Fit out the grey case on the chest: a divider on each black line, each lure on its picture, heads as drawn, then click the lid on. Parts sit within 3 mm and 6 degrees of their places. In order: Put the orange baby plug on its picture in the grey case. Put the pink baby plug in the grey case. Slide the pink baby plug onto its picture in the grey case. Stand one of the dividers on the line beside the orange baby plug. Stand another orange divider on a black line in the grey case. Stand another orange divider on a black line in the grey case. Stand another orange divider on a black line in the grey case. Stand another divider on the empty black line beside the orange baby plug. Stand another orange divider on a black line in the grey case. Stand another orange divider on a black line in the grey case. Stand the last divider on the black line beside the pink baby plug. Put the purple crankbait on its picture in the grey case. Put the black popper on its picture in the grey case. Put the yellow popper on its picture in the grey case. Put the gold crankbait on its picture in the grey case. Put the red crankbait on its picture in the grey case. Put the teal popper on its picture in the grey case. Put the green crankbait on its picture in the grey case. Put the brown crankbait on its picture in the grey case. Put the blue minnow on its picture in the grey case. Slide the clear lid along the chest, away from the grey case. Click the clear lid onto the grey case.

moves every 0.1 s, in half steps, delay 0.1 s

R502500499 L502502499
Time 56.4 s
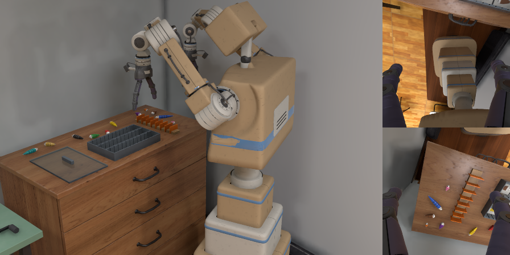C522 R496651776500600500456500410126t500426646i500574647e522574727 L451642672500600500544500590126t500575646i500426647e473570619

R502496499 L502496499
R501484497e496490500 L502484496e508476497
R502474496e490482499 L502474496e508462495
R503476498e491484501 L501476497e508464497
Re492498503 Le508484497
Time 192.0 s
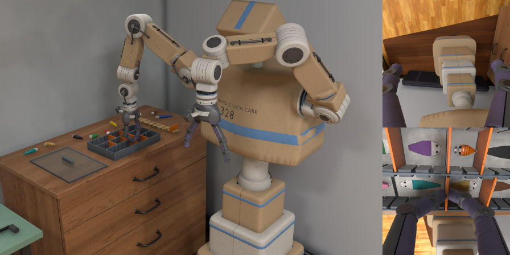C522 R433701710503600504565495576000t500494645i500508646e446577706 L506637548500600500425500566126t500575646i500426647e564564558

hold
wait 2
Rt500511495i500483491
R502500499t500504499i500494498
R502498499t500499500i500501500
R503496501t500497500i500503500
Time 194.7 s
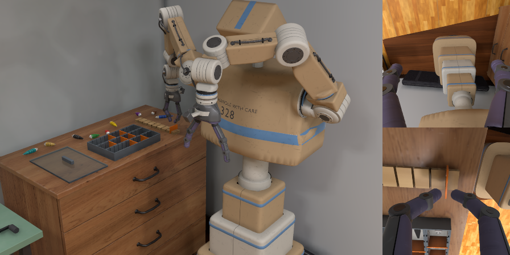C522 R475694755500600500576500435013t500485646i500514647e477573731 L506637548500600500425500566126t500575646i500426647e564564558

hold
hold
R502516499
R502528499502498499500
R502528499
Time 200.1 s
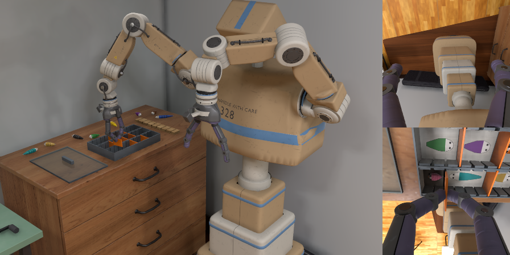C522 R418691693511599497564495577000t500493645i500506646e443574697 L506637548500600500425500566126t500575646i500426647e564564558

R501506502502500503500
R501504502503500505500
R504506500508500509500e502496499
R507510496511500514500e502498503
R507510496509500511500e501500502
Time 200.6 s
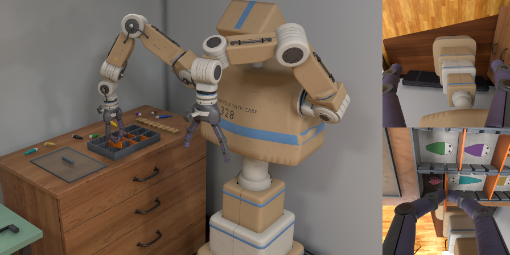C522 R418694693505600502564495576000t500493645i500506646e443574697 L506637548500600500425500566126t500575646i500426647e564564558

R506510499
hold
hold
hold
R503510501
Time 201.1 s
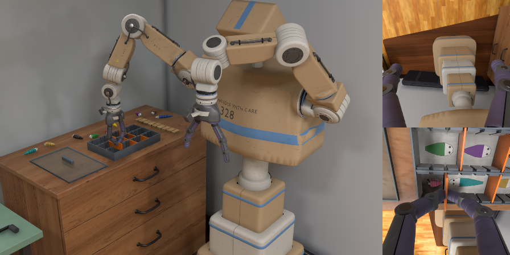C522 R418695693503600504565495576000t500493645i500506646e443575697 L506637548500600500425500566126t500575646i500426647e564564558

R503522501
R503526501
R503524501
R503516501
R503512501
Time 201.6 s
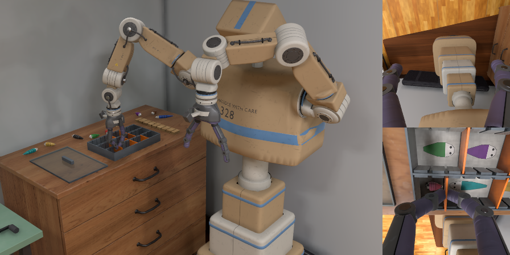C522 R418700693503600504565495576000t500493645i500506646e440580698 L506637548500600500425500566126t500575646i500426647e564564558

hold
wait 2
Rt500508497i500489495
R503498501t500501500i500499500
Rt500498500i500502500
R502496499t500496500i500504500
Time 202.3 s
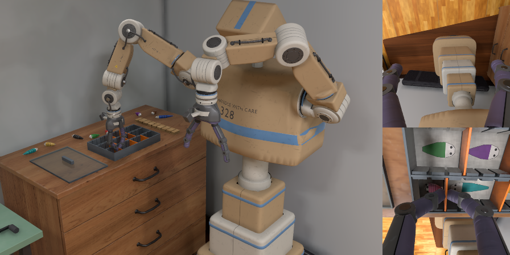C522 R418701693503600504565495576000t500491646i500508647e440580698 L506637548500600500425500566126t500575646i500426647e564564558

R502488499t500494499i500506499
R503480501t500494500i500507500
R503472501t500497500i500505500
R503468501i500502501
R503478501
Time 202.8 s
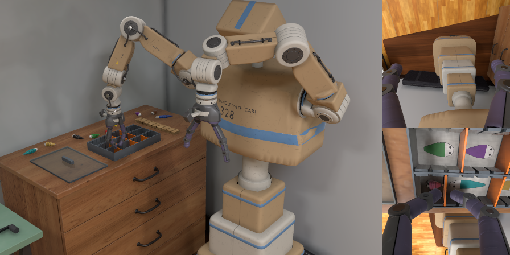C522 R418696693503600504565495576013t500485646i500514646e443575698 L506637548500600500425500566126t500575646i500426647e564564558

hold
hold
hold
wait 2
B501496500
B504485501
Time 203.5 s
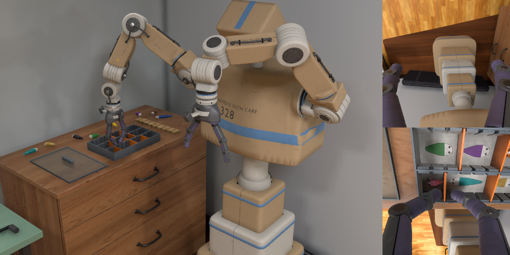C522 R418694693503600504565495576013t500485646i500514647e443574698 L506637548500600500425500566126t500575646i500426647e563564558

B508470502
B511457503
B513450503
B512451503
B511457502
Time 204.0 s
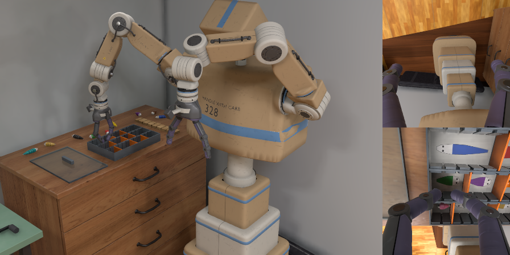C522 R396694702503600504564495577013t500485646i500514647e422574707 L485637558500600500424500565126t500575646i500426647e543564568

R504498500 B508468502
B504483501
hold
hold
hold
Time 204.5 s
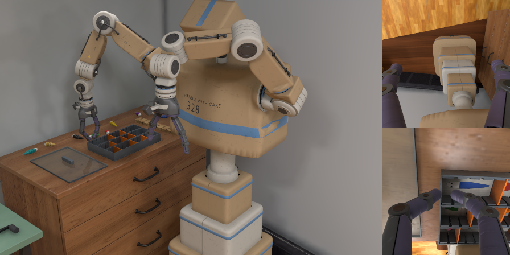C522 R388693706503600504564495577013t500485646i500514647e414574711 L478637561500600500424500565126t500575646i500426647e536564572

hold
R506496520500518500500t500491501i500509500
R512490542500536500500
R518492559498554501500
R521494574499568503500t500497500
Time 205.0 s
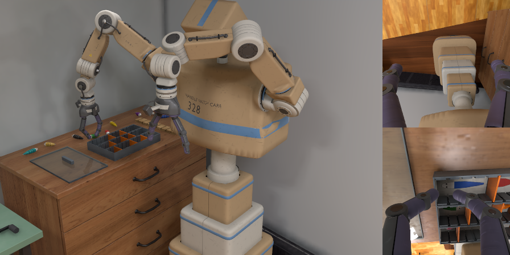C522 R390692712504600503576495564027t500477646i500521647e417573717 L478637562500600500424500565126t500575646i500426647e536564572

R524494587501576502500
R526496590500578500500
R529498591500580500500
R529498591501580502500
R531498591501580502500e530502536
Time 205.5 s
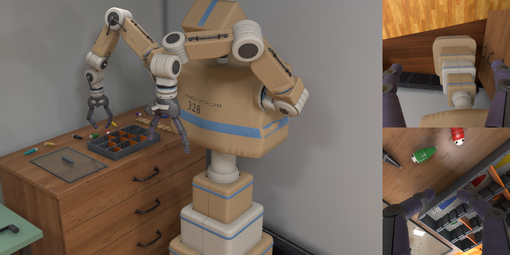C522 R396691735504600500600496496031t500476646i500523647e426574731 L478637562500600500424500565126t500575646i500426647e536564572

R532500593501580502500
R531500591503578501500
R534502592503580501500
R536504591501580502500
R537504593501580502500
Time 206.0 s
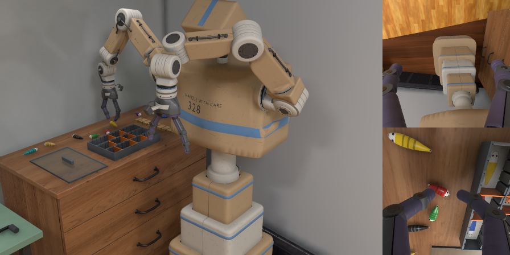C522 R404691761502600498569497427031t500476646i500523647e435577742 L478637562500600500424500565126t500575646i500426647e536564572

R540504593503582501500
R540506590503580501500
R541508592502582499500
R540508590502580499500
R543508591503580501500
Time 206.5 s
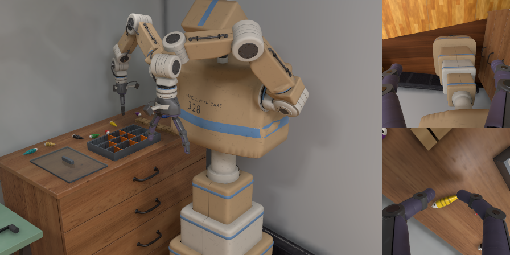C522 R415692786500600498498498400031t500476646i500523647e444586752 L478637562500600500424500565126t500575646i500426647e536564572

R545510590504580500500
R543510584503576498500
R538510573502568499500
R532512558503554501500
R524514542503538501500
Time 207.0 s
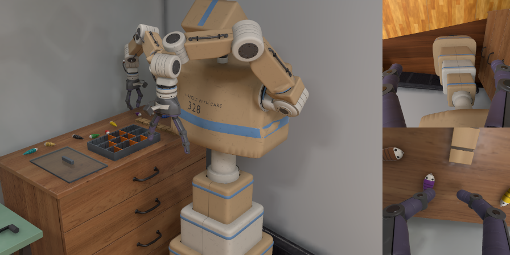C522 R426695808500600499434499425031t500476646i500523647e450600760 L478637562500600500424500565126t500575646i500426647e536564572

R514508522502520499500
hold
hold
hold
R502526499
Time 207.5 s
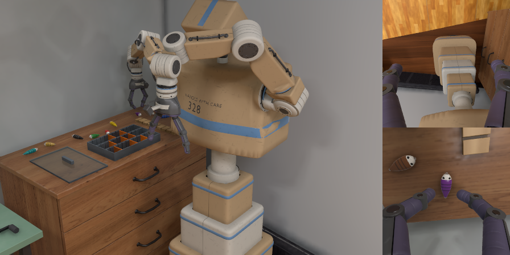C522 R428696813500600500425500434031t500476646i500523647e449603760 L478637562500600500424500565126t500575646i500426647e536564572

R502548499502502499500
R502546499503504501500
R502532499
R502522499
R502514499500500500500e498518501
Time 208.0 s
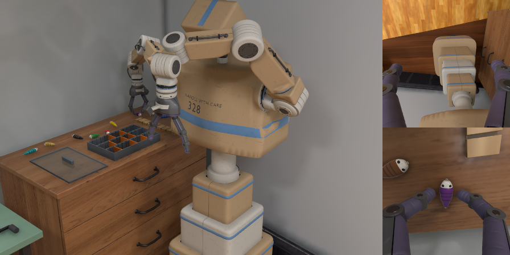C522 R428706812500600501423500436031t500476646i500523647e449610761 L478637562500600500424500565126t500575646i500426647e536564572

Re501514502
hold
hold
R502502499
Rt500506500i500495500
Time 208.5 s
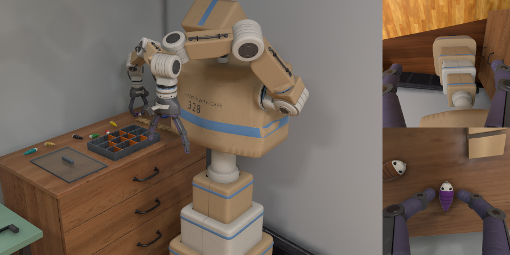C522 R428707812500600501423500436030t500476646i500523647e449612762 L478637562500600500424500565126t500575646i500426647e536564572

hold
Rt500506500i500495500
Rt500506500i500494500
Rt500506500i500495500
Rt500501500i500499500
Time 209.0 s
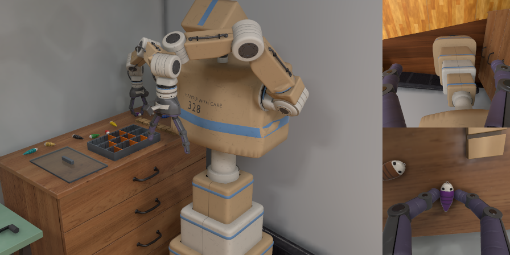C522 R428707812500600501423500436018t500484647i500518647e449612762 L478637562500600500424500565126t500575646i500426647e536564572

Rt500503498i500494498
hold
Rt500505498i500492497
Ri500493498
hold
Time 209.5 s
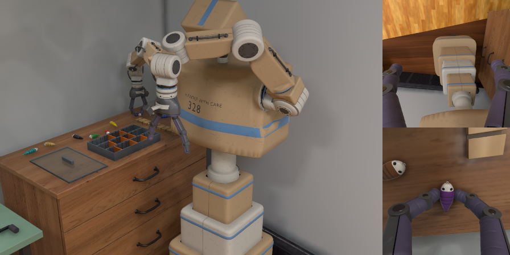C522 R428707812500600501423500436017t500484646i500517647e449612762 L478637562500600500424500565126t500575646i500426647e536564572

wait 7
R502494499
R502486499
R502468499
R501456494500498500500
R502452480500486500500
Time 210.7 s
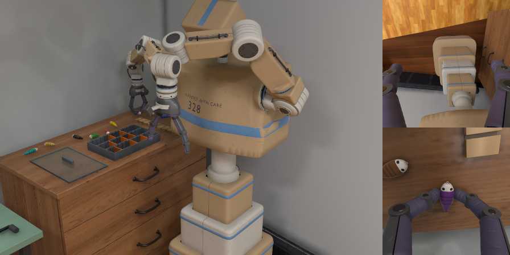C522 R428702812500600501424501436017t500484646i500517647e450606761 L478637562500600500424500565126t500575646i500426647e536564572

R499458461498470501500
R497474438498456501500
R496492422500444500500
R495500413500436500500
R496502411497434499500
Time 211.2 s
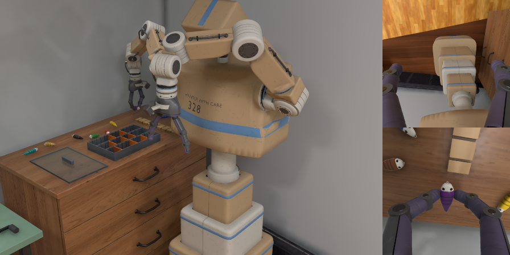C522 R427694797500600502453502412017t500484646i500517647e456589757 L478637562500600500424500565126t500575646i500426647e536564572

R497502412497436499500
R497502419498442501500
R498506437498456501500
R500512458497470499500
R501510478497484499500
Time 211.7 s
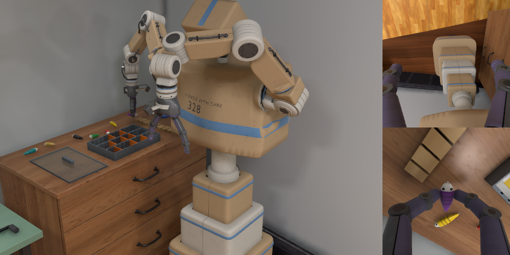C522 R425695777500600501504501400017t500484646i500517647e454581753 L478637562500600500424500565126t500575646i500426647e536564572

hold
hold
hold
R502524499
R503548501
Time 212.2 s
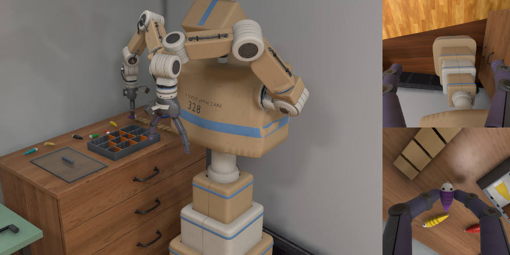C522 R425698775500600500508500400017t500484646i500517647e454583754 L478637562500600500424500565126t500575646i500426647e536564572

R503548501
R502534499
R502522499
R503514501
R503508501
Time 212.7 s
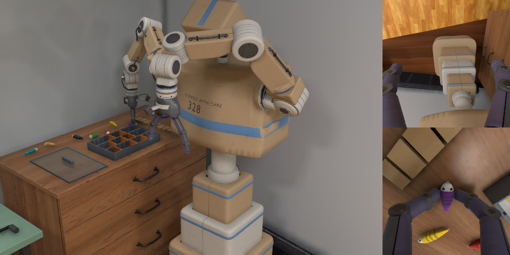C522 R425706775500600500508500400017t500484646i500517647e451589757 L478637562500600500424500565126t500575646i500426647e536564572

R503506501
hold
hold
Rt500503499i500495498
Rt500501500i500498500
Rt500499500i500501500
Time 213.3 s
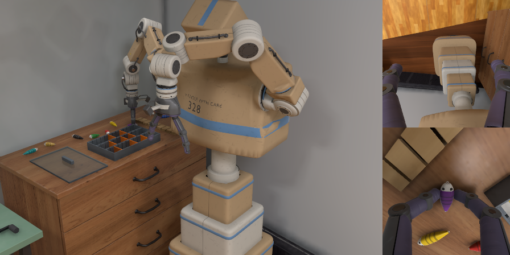C522 R425707775500600500508500400017t500484646i500517647e451590757 L478637562500600500424500565126t500575646i500426647e536564572

Rt500497500i500503500
R502502499t500497500i500503500
Ri500503500
hold
Ri500502500
Rt500498500i500502500
R502494499
R502482499i500501500
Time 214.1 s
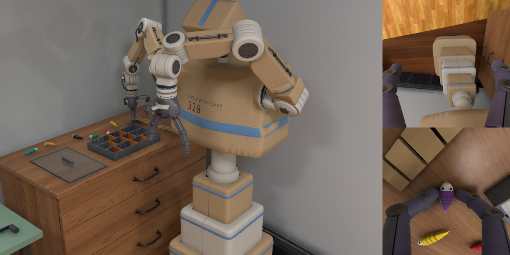C522 R425707775500600500508500400024t500480646i500521647e451589757 L478637562500600500424500565126t500575646i500426647e536564572

R503462501i500499500
R498448501501500497500
R484458501503500475500
R468476499504500450500i500499500
R465494496503500441500
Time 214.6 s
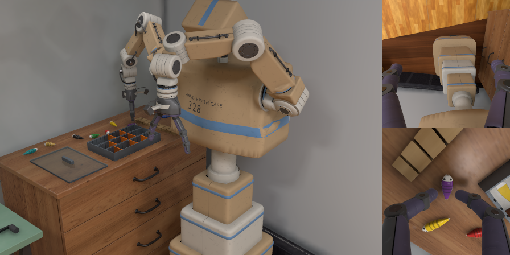C522 R423696775512599502508501400025t500479646i500521647e440584750 L478637562500600500424500565126t500575646i500426647e536564572

R468506494503500448500
R484508493502500470500
hold
R504502500501500497500
hold
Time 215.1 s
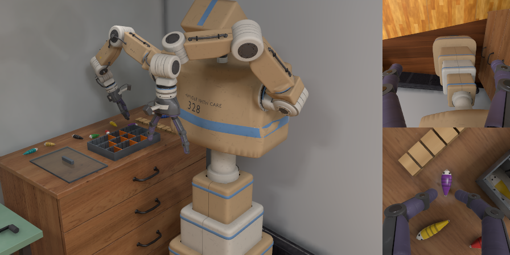C522 R419696774542591504508500400024t500479646i500520647e423594743 L478637562500600500424500565126t500575646i500426647e536564572

hold
R503526501500502500500t500501500
R503548501t500508498i500490497
R503548501499502503500t500503500i500497500
R503534501499502503500t500510496i500486495
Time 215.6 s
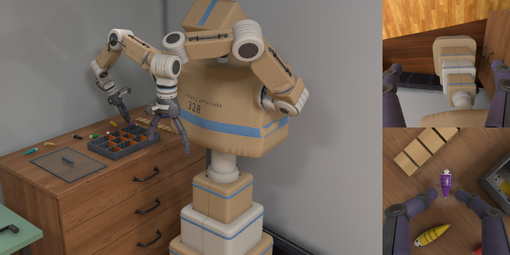C522 R419703774542590503507500400017t500483645i500516645e421600744 L478637562500600500424500565126t500575646i500426647e536564572

R502520499t500498501i500502502
R502514499i500503501
R503508501
hold
hold
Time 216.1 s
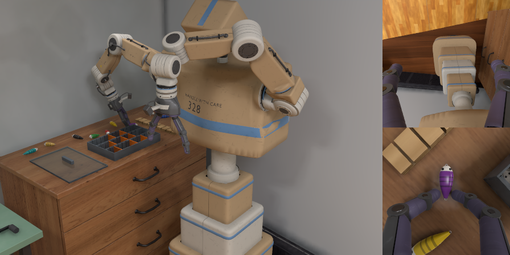C522 R419707774542591503506500400017t500483646i500517646e421602744 L478637562500600500424500565126t500575646i500426647e536564572

Rt500504500i500496500
hold
Rt500505500
Rt500505500i500496500
Rt500504500i500496500
Rt500501500i500499500
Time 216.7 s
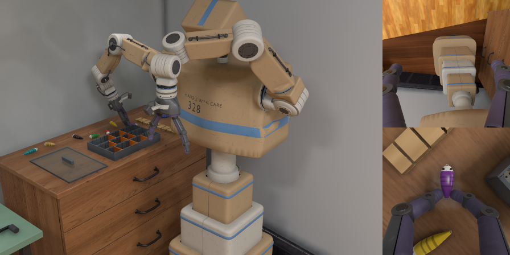C522 R419707774542591503506500400007t500489646i500513647e421602744 L478637562500600500424500565126t500575646i500426647e536564572

Rt500503498i500496498
Rt500504498i500494497
Ri500494498
Ri500495498
hold
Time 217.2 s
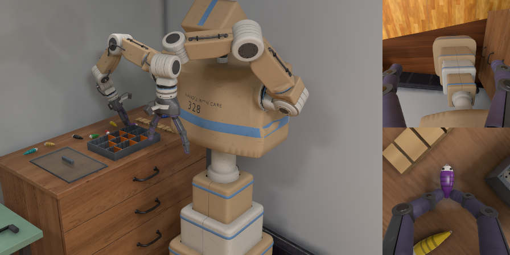C522 R419707774542591503506500400006t500489646i500512646e421602744 L478637562500600500424500565126t500575646i500426647e536564572

hold
R503494501
R503486501
R502470499
R502452499
